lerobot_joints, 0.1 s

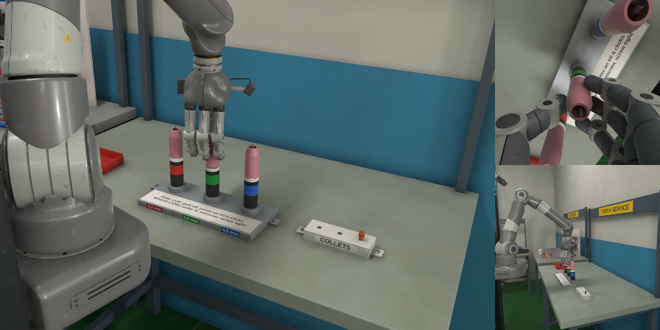R joints -58 17 -47 118 0 60 131, 486 123 148, -1 0 -100, -82 -57 1, 22, tips 0 -23 175, 30 16 178, 0 22 179, -30 8 178. Torso joints 715. Camera -243 -601 570, 70 58 -41, 65 -76 3
{"j1.pos": -57.9, "j2.pos": 17.2, "j3.pos": -47.2, "j4.pos": 118.4, "j5.pos": 0.0, "j6.pos": 59.9, "j7.pos": 131.0, "grip.pos": 14, "thumb_x.pos": 0.0, "thumb_y.pos": -22.6, "thumb_z.pos": 175.3, "index_x.pos": 30.3, "index_y.pos": 16.3, "index_z.pos": 178.1, "middle_x.pos": 0.0, "middle_y.pos": 22.2, "middle_z.pos": 178.7, "ring_x.pos": -30.3, "ring_y.pos": 8.0, "ring_z.pos": 177.6, "t1.pos": 715.5}

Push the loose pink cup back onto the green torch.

{"j1.pos": -57.7, "j2.pos": 17.5, "j3.pos": -46.9, "j4.pos": 118.3, "j5.pos": 0.4, "j6.pos": 59.4, "j7.pos": 130.4, "grip.pos": 2, "thumb_x.pos": 0.0, "thumb_y.pos": 8.9, "thumb_z.pos": 159.3, "index_x.pos": 30.3, "index_y.pos": -3.2, "index_z.pos": 169.6, "middle_x.pos": 0.0, "middle_y.pos": 1.3, "middle_z.pos": 170.2, "ring_x.pos": -30.3, "ring_y.pos": -6.8, "ring_z.pos": 169.4, "t1.pos": 715.4}
